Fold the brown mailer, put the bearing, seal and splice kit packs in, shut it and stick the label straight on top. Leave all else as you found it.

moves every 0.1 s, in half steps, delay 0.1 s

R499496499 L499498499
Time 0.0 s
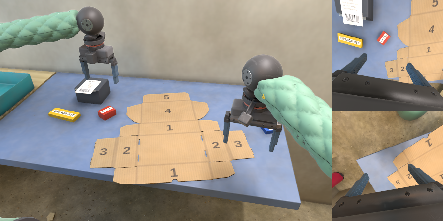C535 R551629386500600500406500533110e585598267 L435619469500600500595500467110e311583461

R497496500 L497498497
R494496500501500501500
R490496505503500503500
R487498507504500504500
R483498515504500507500
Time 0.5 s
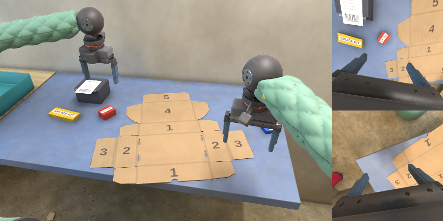C535 R550629387499600501406499533110e585598267 L435619469500600500594500467110e311584461

R479496519507500510500
R475494523509502511500
R471496525512502514500
R465494531512502517500
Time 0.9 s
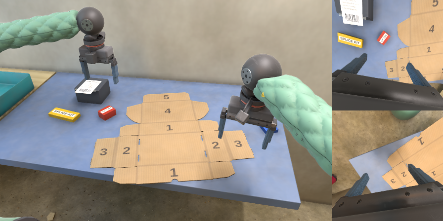C535 R547629391493600505406491533110e585597269 L435619469500600500594500467110e311584461

R461492535515502519500
R459488538516504521500
R456486541516504524500e500482514
R452480545518506525500
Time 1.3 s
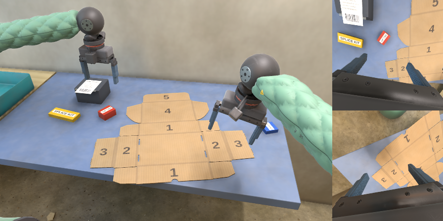C535 R540628398480597515409476533110e585597270 L435619469500600500594500467110e311583461

R449476548518506528500
R449474551519508529500
R449468557521510533500
R449462559522512535500e501486523
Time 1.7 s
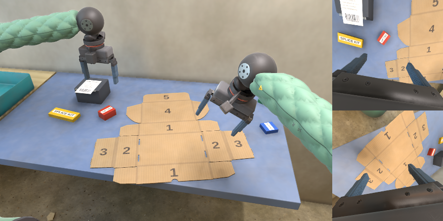C535 R530624408463589528417455533110e585594273 L435619469500600500594500467110e311583461

R451456561521514536500e501482523
R452450562521516539500e501484525
R458446565521520539500e502490524
R465440566521522542500e501490528
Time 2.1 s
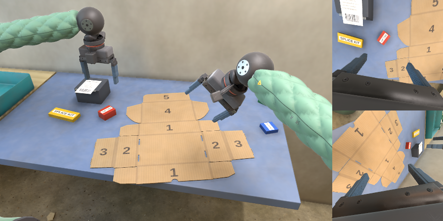C535 R520616421446572544435431532110e585592276 L435619469500600500594500467110e311583461

R472436567521524542500e501490528
R479432571520526543500e501488531
R488432571518528545500e501492534
R499432571517530546500e501490531
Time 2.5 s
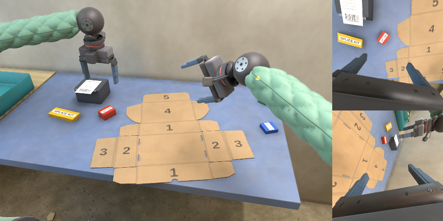C535 R515604435437547562464412530110e585590281 L435619469500600500594500467110e311583461

R508430571517532546500e500488535
R516432570515536548500e500488538
R523438569513536548500e500490541
R527444567510538548500e499490548
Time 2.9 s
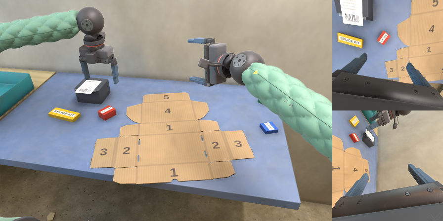C535 R516590450442519579501403523110e585587286 L435619469500600500594500467110e311583461

R529454566506540549500
R530464564503540549500e497488555
R533476561500540550500e497494561
R534490557496542548500e497496561
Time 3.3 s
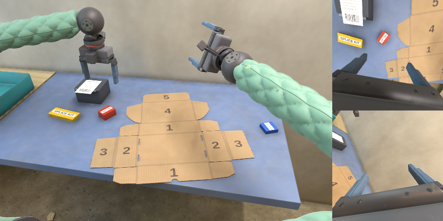C535 R523581465463498593540409514110e585583294 L435619469500600500594500467110e311583461

R534506551491544547500e495496567
R535520547490544546500
R538532539487546543500
R542538529486548539500e489488564
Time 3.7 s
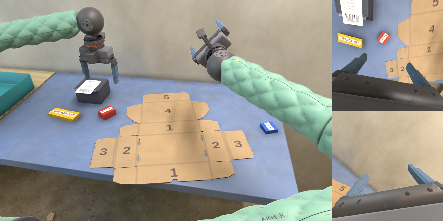C535 R531583476494496600570429501110e584581305 L435619469500600500594500467110e311583461

R544542520481550534500e489492564
R551540507480550527500e490496557
R555534494478550523500e489492550 L499496499
R559532481475550523500e490494543
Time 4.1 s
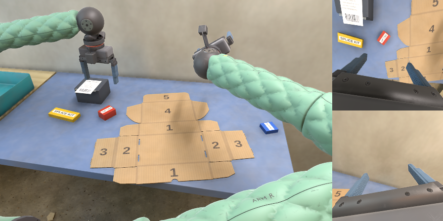C535 R541591481527510596583447482110e582579315 L435619469500600500594500467110e311583461

R560530471475552526500e490494540
R560534463473552532500e491496538
R550542462474548539500
R539548465479546546500
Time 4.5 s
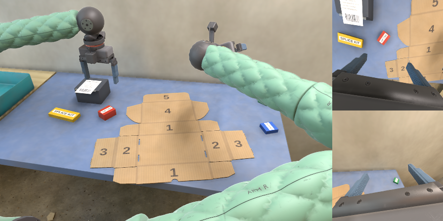C535 R554599476554534577582458461110e580578320 L435619469500600500594500467110e311583461

R527554468483544550500
R516554471486544550500
R506554473489544550500
R495552476490542548500e493510537
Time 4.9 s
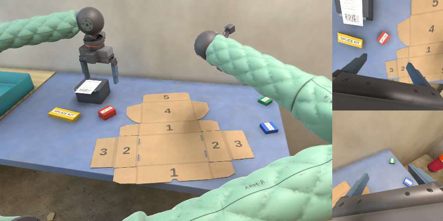C535 R561611469558563552577479440110e579578324 L435619469500600500594500467110e311583461

R491548478491542544500e492504531
R488542478491540541500e492506531
R482536478491538538500e494510530
R481532479490536537500e494510530
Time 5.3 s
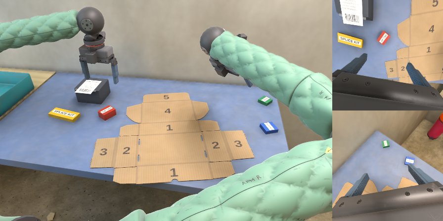C535 R560622465547582532560497420110e579579328 L435619469500600500594500467110e311583461

R480526481491534533500
R478522482489532529500
R478516482489528526500
R478512485489526523500
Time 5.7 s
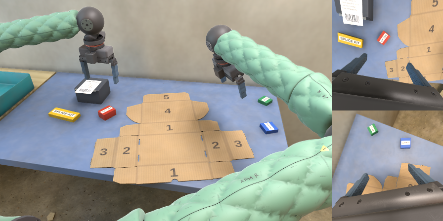C535 R556628461532594516538503408110e578581331 L435619469500600500594500467110e311583461

R481508485489524520500
R481508488491520519500
R484504491492516514500
R487502490495514511500
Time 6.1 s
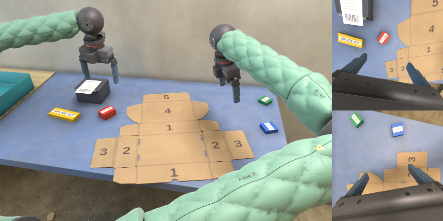C535 R553631458519598505522501402110e578583334 L435619469500600500594500467110e311583461

R487500493495512509500
R490498493496508507500e493500519
R493498496497504506500
hold
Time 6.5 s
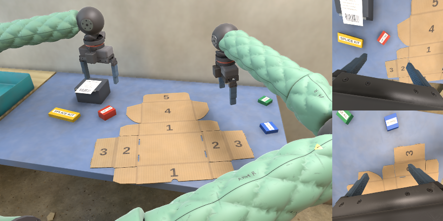C535 R550632457512599499513498401110e578583335 L435619469500600500594500467110e311583461

R497496497500502500500
hold
hold
hold
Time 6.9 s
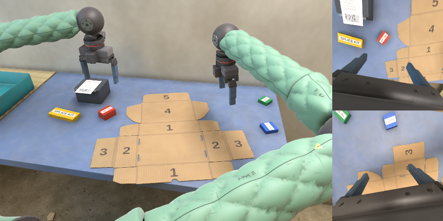C535 R550632457511599499512498401110e578583335 L435619469500600500594500467110e311583461

hold
hold
R496494499
hold
R496494499
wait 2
R497524497500500500460 L500506492500514500460
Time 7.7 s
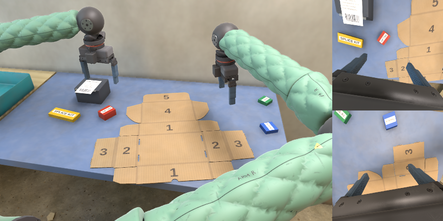C535 R550632457511599499512498401110e578583335 L435619469500600500594500467110e311583461

R497554497500500500460 L504516484499528501460
R497580497500500500460e502532516 L507522481497534503460
R499584499500500500460e500530517 L508522483497536503460
R497584497500500500460e502534516 L505520480497536500460
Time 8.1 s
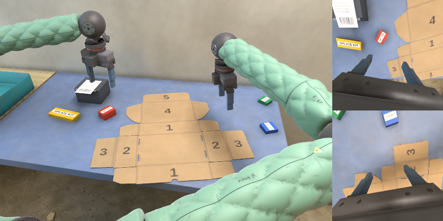C535 R550642457511599499512498401076e578587335 L436622466499600499588501453072e312586462

R497580497500500500462e501536520 L504520479497536500460
R497572497e499530518 L505520480499536501466
R499560499 L507522481497538503500
R499536499 L507522481497538503500
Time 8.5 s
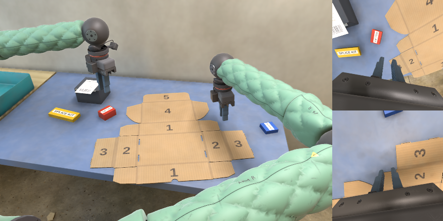C535 R550659457510599499512497401020e579592336 L438627463497600498573501432020e314589463

L507522481497536503500
L505522480499538501500
L504522479499538501500e520516505
L505522480497536503500
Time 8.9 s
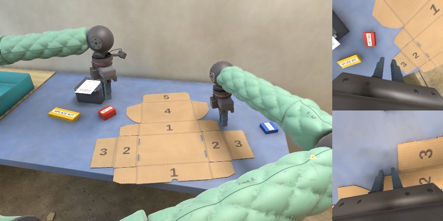C535 R550664457510599499512498401020e579594336 L440632459494600497552501414020e318593464

L507522481496536502500
L507522481496538502500
L504522484499536501500
L504522484499536501500
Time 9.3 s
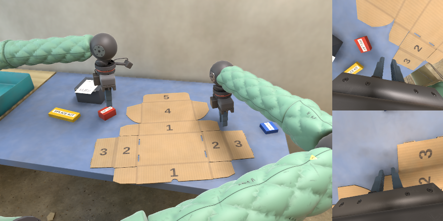C535 R550664457510599499512498401020e579595336 L441637455492600497527499404020e320595465

L502526486499536501500
L502536486497530503500
L504548487499520501500
L504564487500510500500e511538505
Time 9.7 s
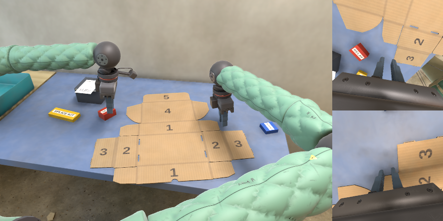C535 R550664456510599499512498401020e579595336 L443644453490599498503498400020e323600466

L501578490e507540504
L498578496
L499566499
L499536499
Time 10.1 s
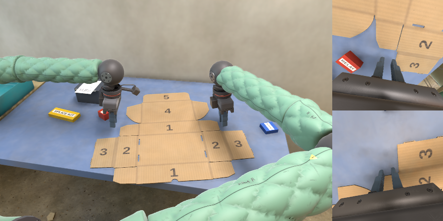C535 R550664456510599499512497401020e579595336 L443659451489599498499498400020e324607467

hold
hold
hold
hold
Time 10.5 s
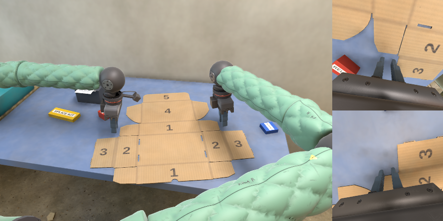C535 R550664456510599499512498401020e579594336 L443664451490599498499498400020e324610467

hold
hold
L496496499
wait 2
L499496499
hold
R497502500 L500504500
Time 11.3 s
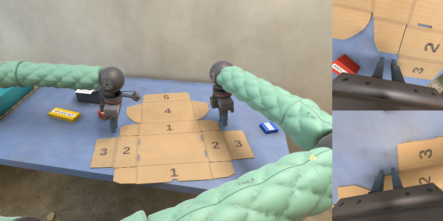C535 R550664457510599499512498401020e579595336 L443664451490599498499498400020e324609467

R496514502 L503516503
R494518503 L504520504
R493514502 L506512503
R489504500 L508504500
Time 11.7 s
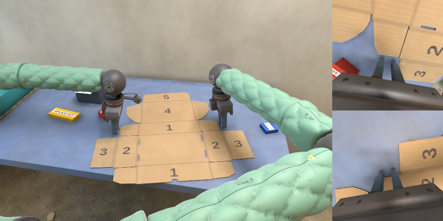C535 R549667457510599499512497401020e579596337 L444667452490599498499498400020e324611467

R483500498 L511498500
R483500498 L510498498
hold
R489498497506498503500 L503496500507502498500
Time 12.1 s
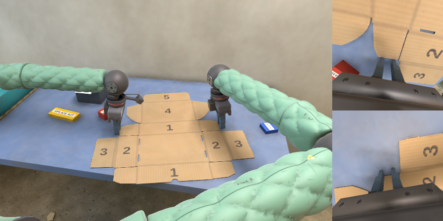C535 R548667457511599499511498401020e579596337 L446667452489599498499498400020e326611467

R489494497518498504500 L503492500518502498500
R489488497527504503500 L504486498527494498500
R489480497524516504500 L507480498524484498500
R486474500514518511500e504498487 L507474498517482491500
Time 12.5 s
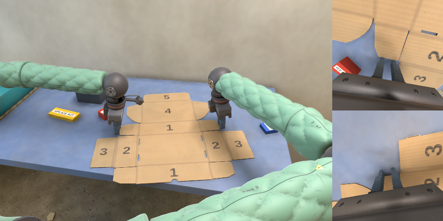C535 R548666457511599512508511401020e581597332 L446666452488599510502511401020e328609467

R483468500506510522500 L508468500508490477500
R477462501499500533500 L513464501502498466500e459508497
R472460498492496534500 L520462502498502465500
R458462498488494533500 L535462500492506468500
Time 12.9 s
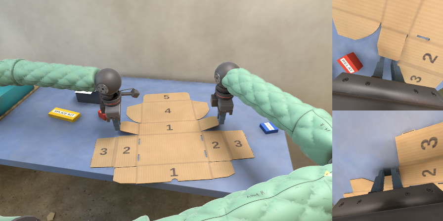C535 R546660457497599514500514401020e582597327 L447660452502599515510514402020e323607467

R438472496484490532500 L557470501486510468500
R421480497482490527500 L576478504484510471500
R409488494484494520500 L588486503487506476500
R405502493488496510500e483502550 L589502502490502488500e571528507
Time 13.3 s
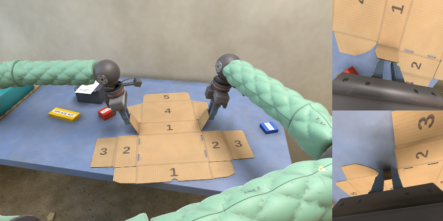C535 R534655457476597503504504400020e581597332 L460655453523597505506503400020e322611467

R411520493494498497500e483500547 L585522500494500500500e589518505
R429534496500500489500e484502543 L565536501499500510500e588514503
R455540496501500487500e487506537 L541540500500500511500e569512502
R473534497501500487500 L521534501500500511500e551512499
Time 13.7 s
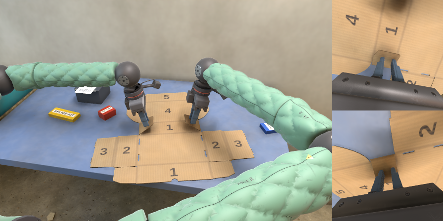C535 R518660456479598499505500400020e579597339 L476660453521598501505500400020e338614468

R486522498501500490500 L508522500500500508500
R493510499 L501510499
R496504499 L499506499
R501490499499500504500 L494492497500500494500
